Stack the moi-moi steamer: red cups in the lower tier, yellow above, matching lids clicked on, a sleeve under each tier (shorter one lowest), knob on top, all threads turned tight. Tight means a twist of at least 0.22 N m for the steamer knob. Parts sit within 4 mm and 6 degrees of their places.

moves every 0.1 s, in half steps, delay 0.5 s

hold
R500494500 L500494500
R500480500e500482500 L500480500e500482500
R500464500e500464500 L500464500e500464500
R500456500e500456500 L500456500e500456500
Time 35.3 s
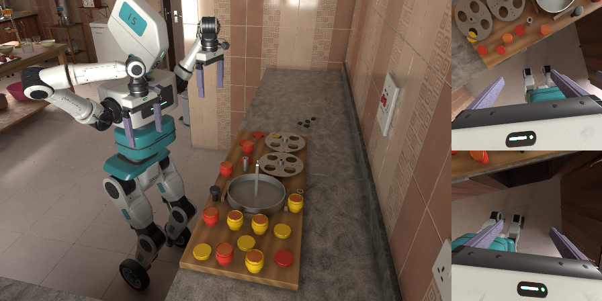C531 R426649516500600500445500416128e354587494 L484628580500600500446500416128e481577653

R500458500e500458500 L500458500e500458500
R500464500e500460500 L500464500e501460502
R500478500e499472498 L500478500e501472502
hold
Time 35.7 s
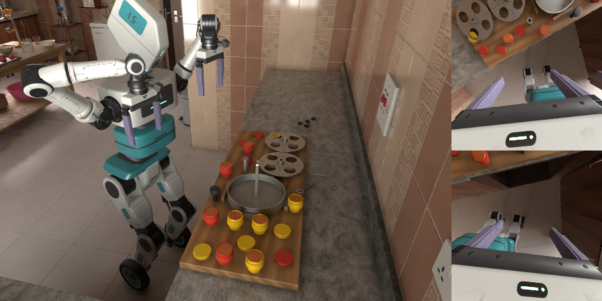C531 R426645516500600500445500416128e354583494 L484624580500600500446500416128e481573653

hold
hold
hold
hold
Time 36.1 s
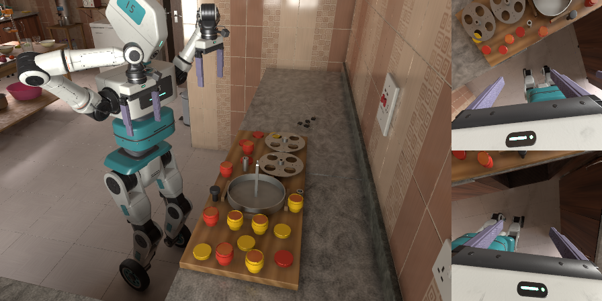C531 R426637516500600500446500416128e354574494 L484616580500600500446500416128e481565653

R500500500 B500500498
B500500493
B499500485
B498500477
B498500470
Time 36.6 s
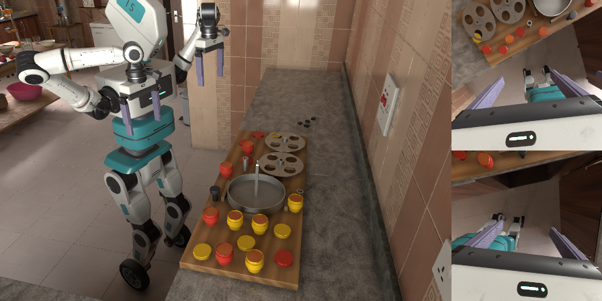C531 R426637516500600500445500416128e354575494 L484616580500600500446500416128e481565653

L499500498 B498500463
R499500498 B497500456
B496500449
B496500443
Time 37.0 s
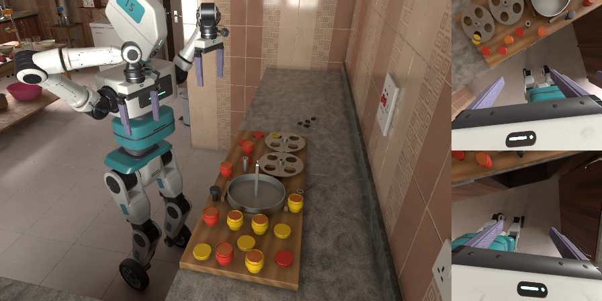C531 R423637515500600500443500418128e349574496 L483616577500600500443500418128e483565650

R498500501 B496500438
B496501433
B495501429
B495500425
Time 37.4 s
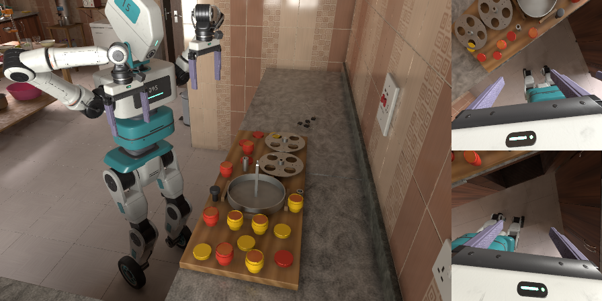C531 R410637513500600500433500426128e334575504 L478616567500600500434500425128e487565638

L497500500 B495500422
B495500420
L500500500 B495501419
B495501419
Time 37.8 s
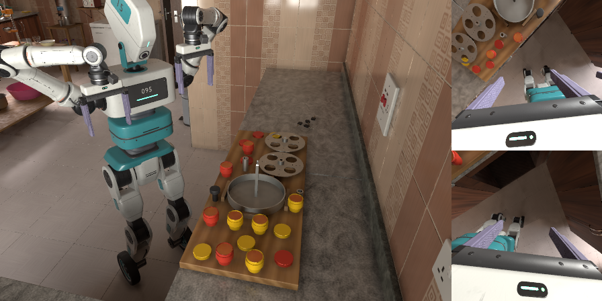C531 R391637513500600500420500440128e313575520 L468616552500600500420500440128e491565619

B495500419
B495500420
B494500421
B495500424
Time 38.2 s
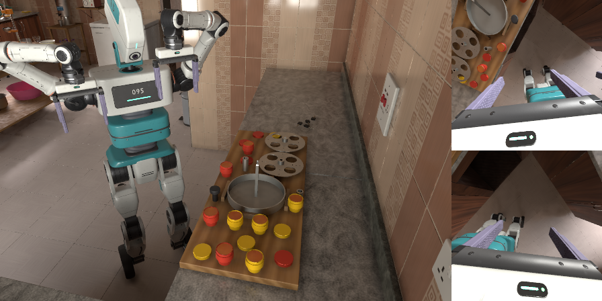C531 R367637518500600500408500461128e293575543 L451616537500600500408500461128e490565597

R500498502 B495501427
B495501431
B496500435
B497500440
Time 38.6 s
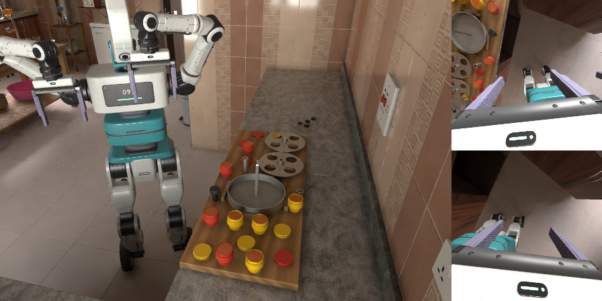C531 R344637529500600500401500486128e279575572 L431616527500600500401500485128e483565575

B497500446
R502500498 B497500452
B497500459
L502500500 B497500466
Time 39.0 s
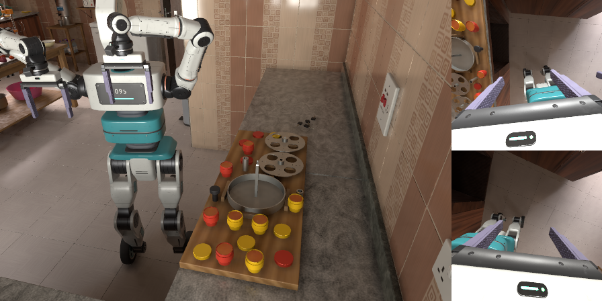C531 R328637544500600500400500508128e273575599 L411616522500600500400500507128e473565558

B498500473
B499500480
B499500488
R502500498 L502500500 B501500496
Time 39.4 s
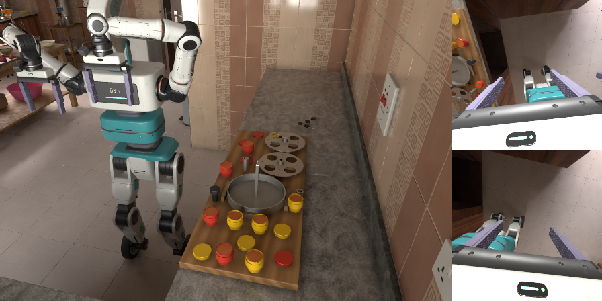C531 R317637556500600500403500524128e273575618 L397616521500600500403500523128e464565547

B510500500
B524500501
B539500500
B550500500
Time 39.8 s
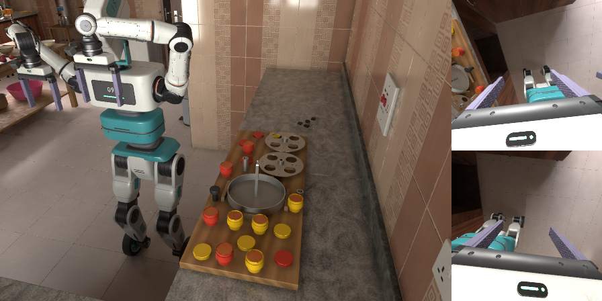C531 R313637562500600500405500531128e273575626 L390616522500600500405500531128e460565543

B554500500
B553500500
B546500500
B534500500
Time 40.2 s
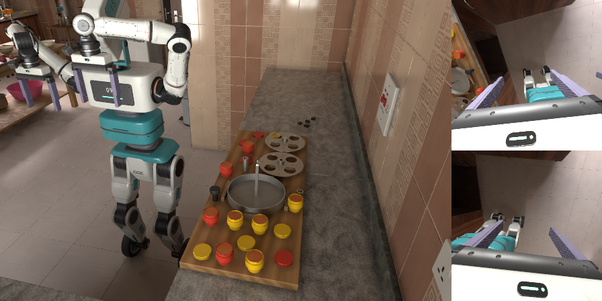C531 R312637556500600499405500531128e271574617 L388616516500600500405500531128e457565534

B519500500
B506500501
B500500505
B501500511
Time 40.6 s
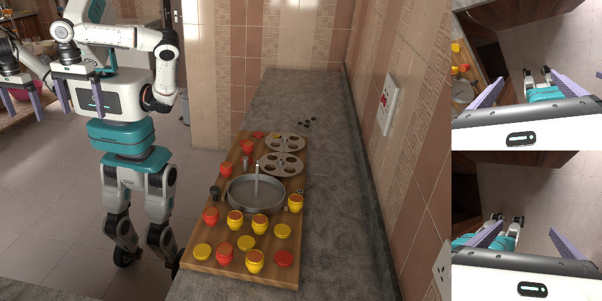C531 R304637533500600500405500531128e264574595 L380616493500600500405500531128e450565512

B504500518
B507500525
B509500531
B510500537
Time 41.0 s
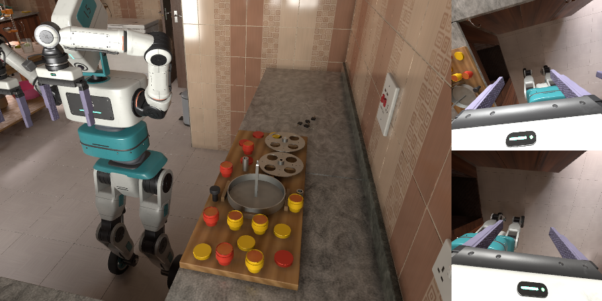C531 R302637526500600500405500531128e262574589 L378616486500600500405500531128e449565508

B511501543
B512501548
R502500498 B514501553
L502500500 B515501558
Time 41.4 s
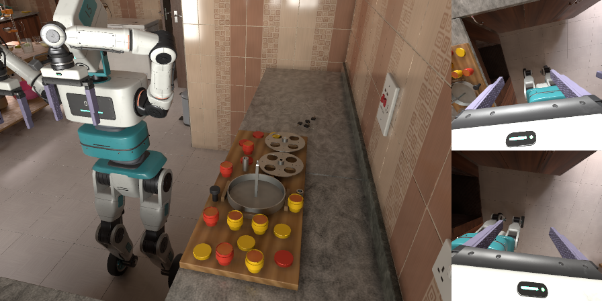C531 R305637520500600500403500525128e261574578 L384616484500600500403500524128e453565511

B516501563
B517501567
B518501570
B518501573
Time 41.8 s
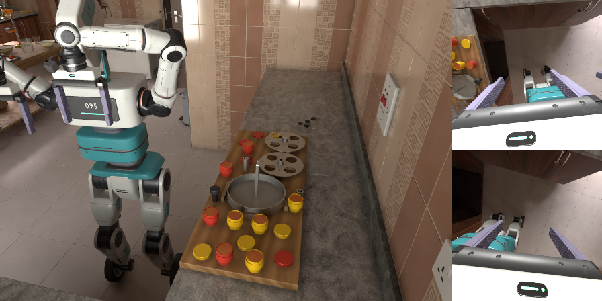C531 R313637505500600500401500511128e261574556 L396616481500600500401500511128e461565517

B519501576
B520501579
L502500501 B520502581
B520502582
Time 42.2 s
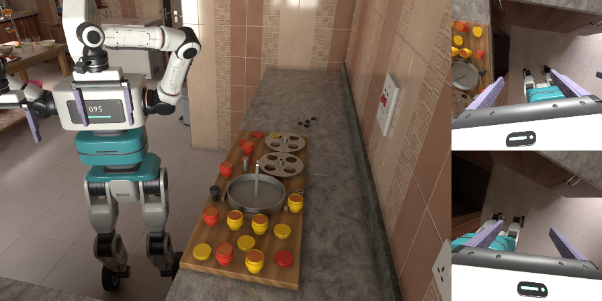C531 R327637486500600500400500491128e267574525 L414616479500600500400500491128e471565528

R502500501 B521502582
B521501583
B521501583
B521502582
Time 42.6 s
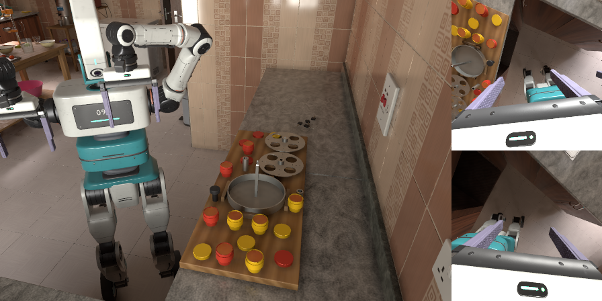C531 R349637468500600500405500468128e282574491 L435616482500600500405500468128e479565543

B521502581
B520501579
B519501577
B518501574
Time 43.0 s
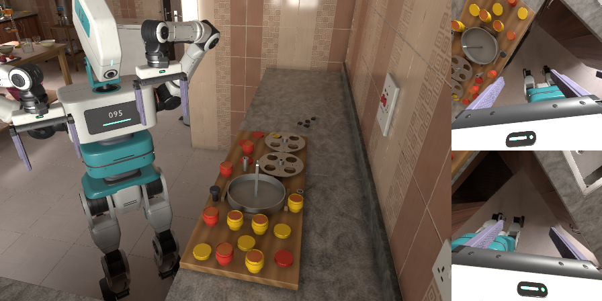C531 R377637455500600500417500445128e306574460 L456616490500600500417500444128e483565561

B518501571
B517501567
B516501563
B515501558
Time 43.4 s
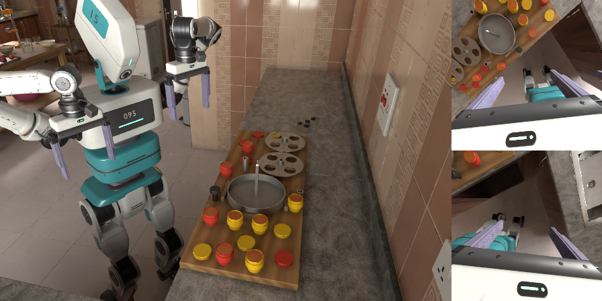C531 R406637449500600500433500426128e336574437 L474616503500600500433500426128e483565578

B514501554
L499500498 B512501549
B511500544
B510500538
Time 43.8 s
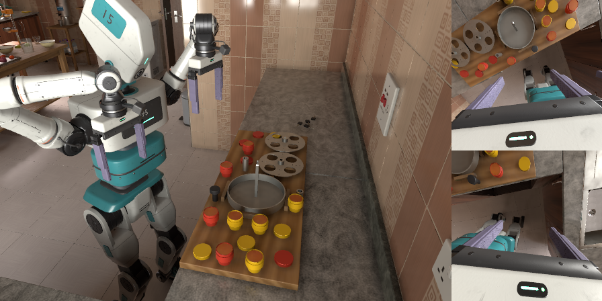C531 R432637451500600500450500413128e365574423 L487616518500600500451500413128e479565592

R498500498 B508500532
B506500525
B505500519
B503500513
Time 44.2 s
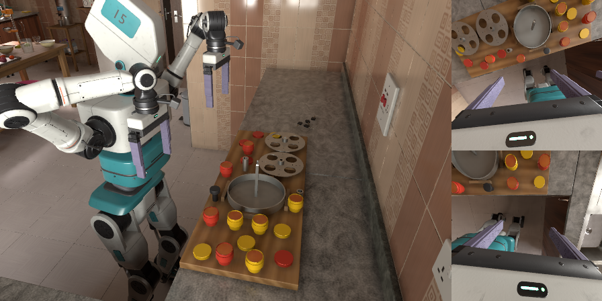C531 R451637455500600500465500406128e388574418 L494616530500600500465500406128e475565602

L500500498 B502500506
hold
hold
hold
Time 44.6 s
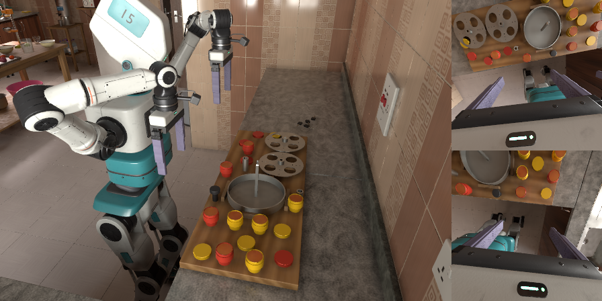C531 R461637459500600500474500404128e400574416 L497616537500600500474500403128e472565607

hold
E500502
E500515
E501532
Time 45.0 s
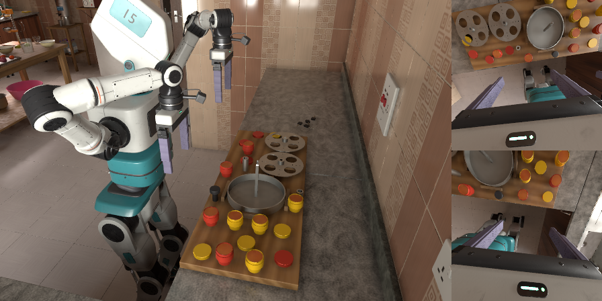C531 R463637460500600500475500403128e402574416 L498616539500600500476500403128e472565607

E501539
E501530
hold
hold
